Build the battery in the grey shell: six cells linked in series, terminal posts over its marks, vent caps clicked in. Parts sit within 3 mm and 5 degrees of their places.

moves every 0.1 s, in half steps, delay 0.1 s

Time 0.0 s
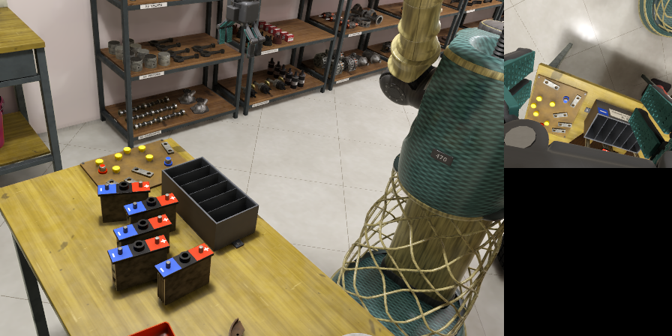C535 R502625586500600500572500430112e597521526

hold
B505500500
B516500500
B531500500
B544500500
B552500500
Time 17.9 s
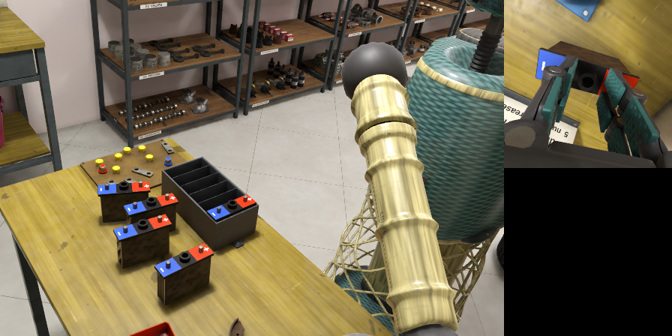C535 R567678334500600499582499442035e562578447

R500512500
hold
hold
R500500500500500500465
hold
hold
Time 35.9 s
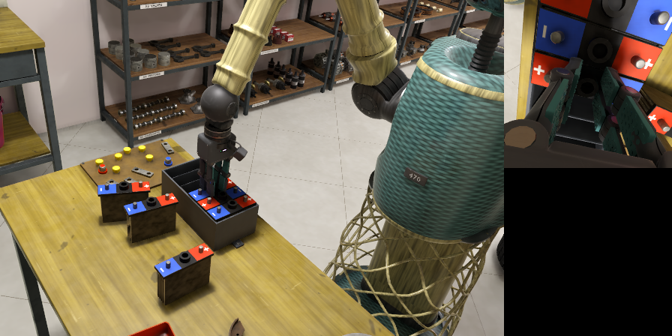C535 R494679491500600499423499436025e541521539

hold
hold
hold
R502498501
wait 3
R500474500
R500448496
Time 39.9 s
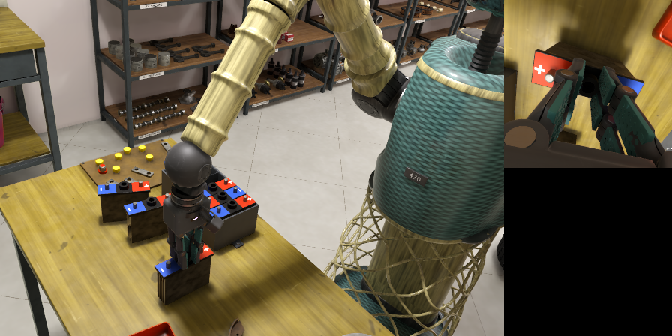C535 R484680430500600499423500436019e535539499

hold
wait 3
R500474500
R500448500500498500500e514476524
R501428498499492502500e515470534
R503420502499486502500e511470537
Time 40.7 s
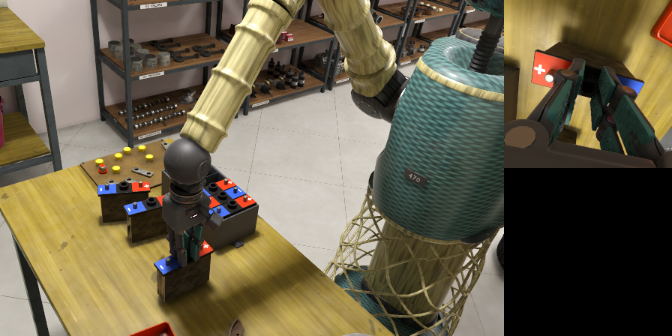C535 R483674430501600500424500435019e537535503

R502432504499476502500e503476539
R501450503499468502500
R500460507500464500500
R502458513500462500500
R504458516498464499500
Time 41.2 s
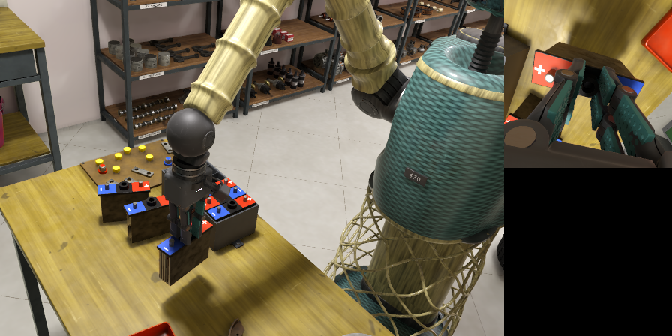C535 R483661431500600500445500417019e536531513

R504462521498464499500
R502466524500462500500
R502468524500462500500e483494550
R504468525500464500500e481498553
R504470530500464500500
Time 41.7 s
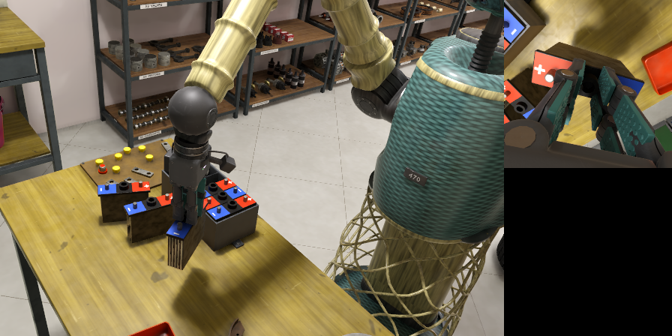C535 R484653437500600499477499403019e532529526

R505474531500464500500
R505476531500464500500
R504476533500464500500
R504478533498464499500
R504480533498464499500e477508556
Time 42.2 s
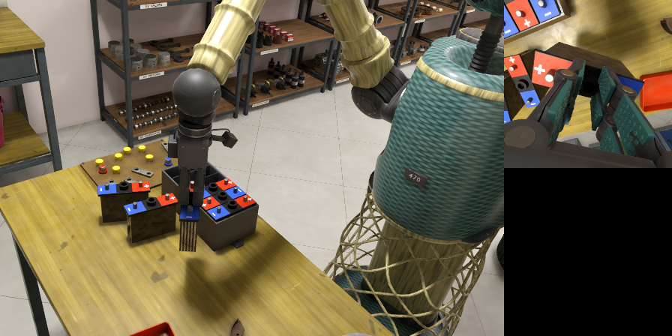C535 R484649446499600499512499401019e529528540

R503482534500462500500
R505482535500462500500
R506482534500464500500
R506484534500464500500
R503484534500464500500e481514553
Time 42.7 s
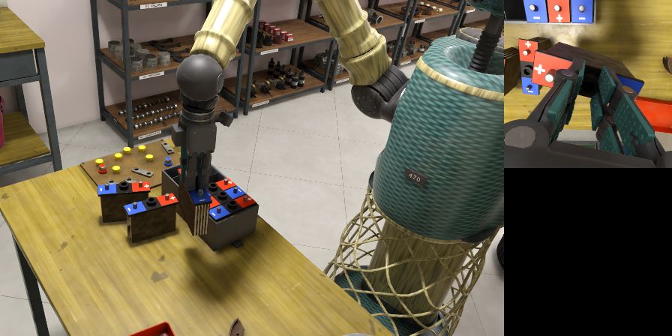C535 R485646456499600499550499413019e524530555

R503486534501464498500
R505488535501464498500
R505488535500464500500
R506486534500464500500
R506486534500464500500
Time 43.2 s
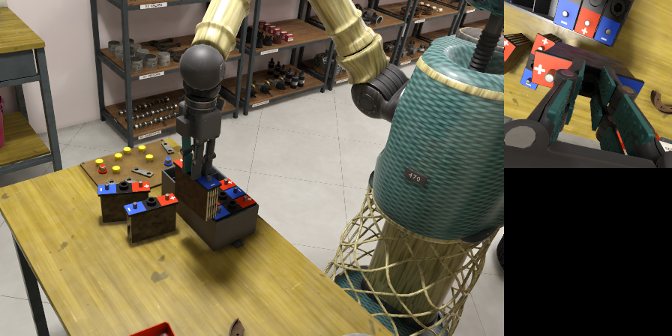C535 R485645465499600499574500433019e520534569

R505488535500464500500e484524555
R505490535500464500500e483528557
R505488535498462499500e487526555
R505490535498462499500e491524552
R506490534500464500500e491524548
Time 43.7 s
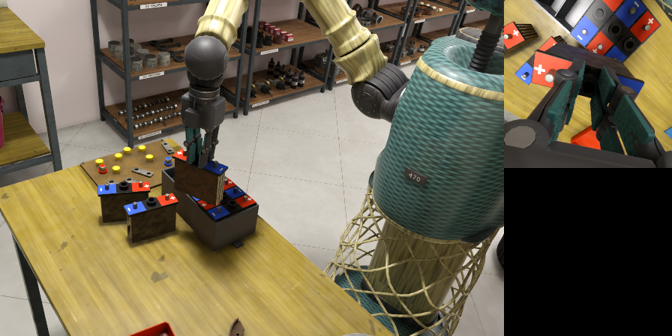C535 R486644475500600499593500463019e516541584

R503490534500464500500
R503490534500464500500
R505492535500464500500
R506490534500464500500
R506492534500464500500
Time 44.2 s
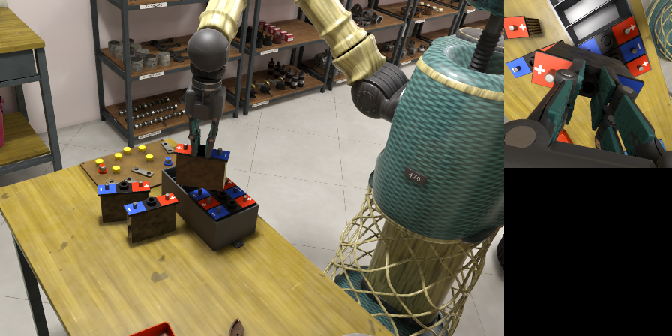C535 R486644484499600499600501498019e514548597

R505492535500464500500e490538550
R503492534500464500500e490540550
R505496535501462498500e491542548
R506498534501464498500e478566554
R506498529500464500500e465594561
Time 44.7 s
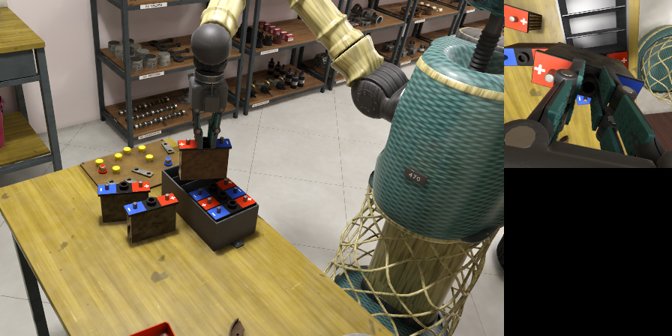C535 R487645494500600499595500533019e510561610

R505508524498462499500e460606553
R503518518498464499500e462602538
R502522508498470499500e468584523
R504520500500476500500e476560509
R505510499500486500500
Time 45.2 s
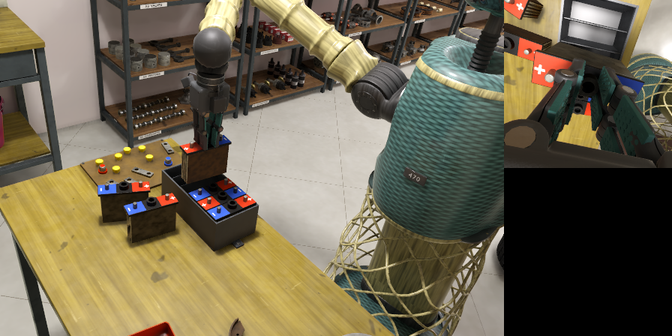C535 R487650500499600499579501561019e501585619

hold
hold
R503488499500500500500
R503490499
R503492499
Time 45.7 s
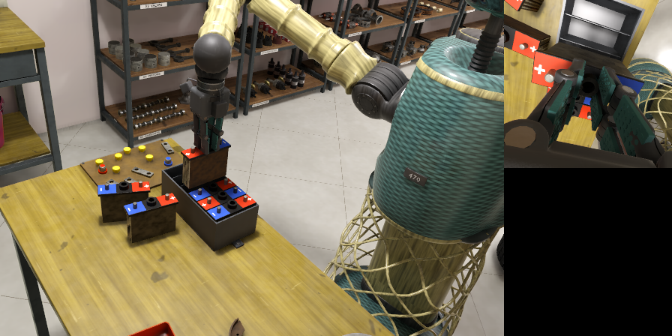C535 R487652500500600499577501564019e501586619

R503500499e496510500
R502508501e491522499
R502516501e490526501
R503520499e490524501
R503528499
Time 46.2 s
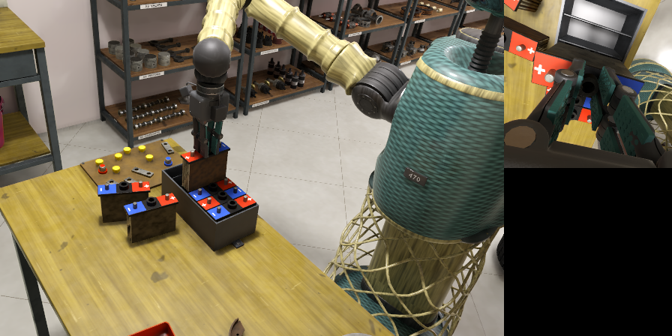C535 R487656500500600499577501564019e498591620

R503536499
R502548501
R503554499
R503550499
R503544499
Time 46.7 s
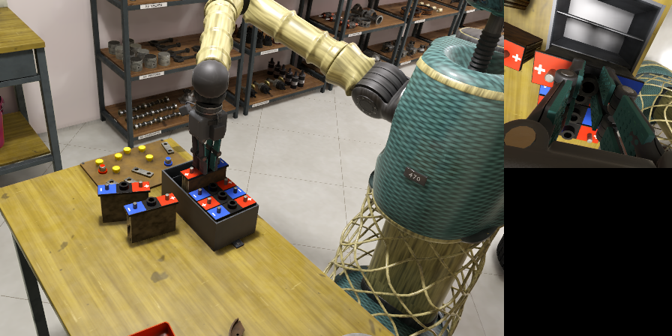C535 R487672500500600498577501564019e496595618

R504530500
R502514501e497510498
R502500501
hold
R503496499
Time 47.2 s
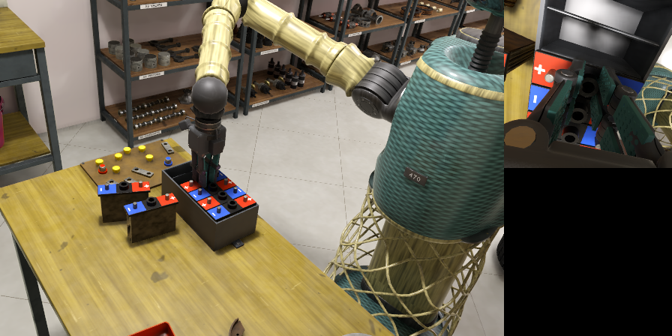C535 R487678500500600499577501564019e495597618

hold
R503492499
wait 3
R501498498500500500510
R501498498500500500506
R502500501
hold
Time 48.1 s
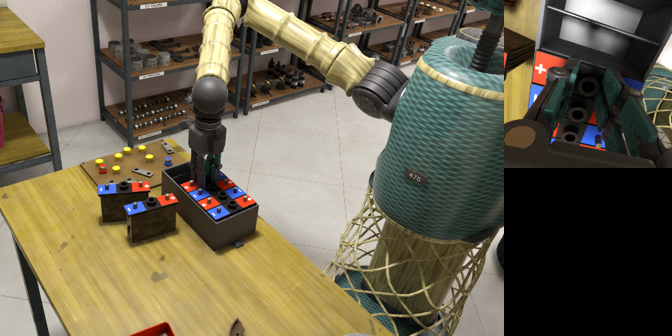C535 R487678500500600498577501564025e496597618

hold
hold
hold
hold
R501472498
R498446496
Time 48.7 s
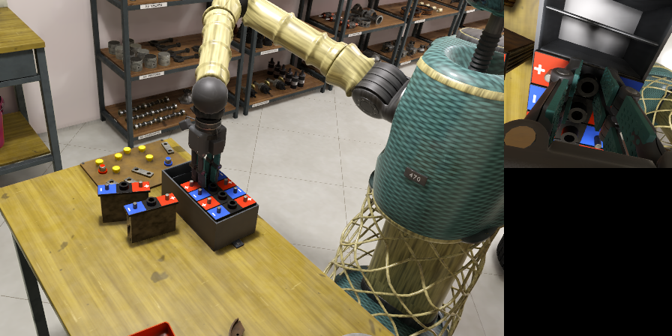C535 R487677500500600499577501564025e496596618

R484436484500502500500
R466444467502506501500
R444466449502508501500e487454442
R430490437500508500500e480460426
R423504433500510500500e478464418
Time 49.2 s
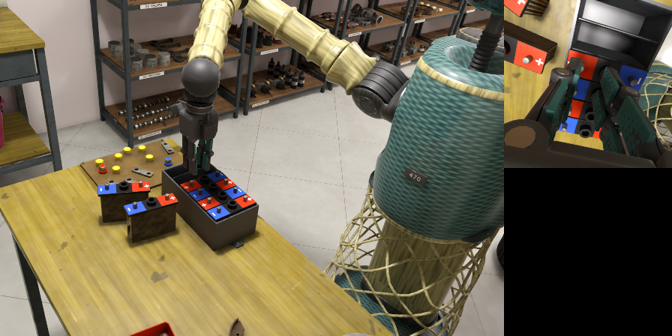C535 R478664491500600499580501560025e494586607

R423508433500510500500e479470416
R428518437499510502500e481482422
R435524444499510502500e481492429
R457530463
R480530482499504502500
